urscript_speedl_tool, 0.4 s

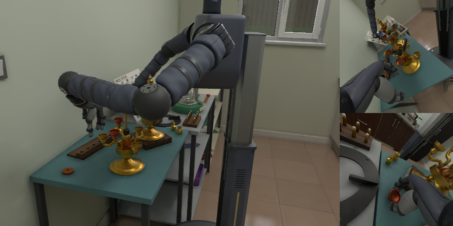R -109 625 1587, 0 100 0, 74 0 -67, 34, tips 15 21 124, 24 70 125, 7 71 125, -10 40 59, -21 41 54. L -258 403 949, 0 100 0, -23 0 -97, 50, tips 15 -14 125, 24 -79 125, 6 -80 126, -10 -41 66, -22 -40 60. Base. Camera 656, 1 33 94, 100 -3 0

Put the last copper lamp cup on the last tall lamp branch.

speedl(in_tool([-0.025, -0.009, -0.101, 0.00, 0.00, -0.13]), a=5) # right
rq_move(203) # right
set_thumb([0.000, 0.000, 0.000]) # right
set_index([0.000, 0.000, 0.000]) # right
set_middle([0.000, 0.000, 0.000]) # right
set_ring([-0.002, 0.004, -0.007]) # right
set_little([-0.002, 0.002, -0.007]) # right
speedl(in_tool([0.000, 0.000, 0.000, 0.00, 0.00, 0.00]), a=5) # left
rq_move(120) # left
set_thumb([0.000, 0.000, 0.000]) # left
set_index([0.000, 0.000, 0.000]) # left
set_middle([0.000, 0.000, 0.000]) # left
set_ring([0.000, 0.000, 0.000]) # left
set_little([0.000, 0.000, 0.000]) # left
set_base([0.000, 0.000, 0.000])
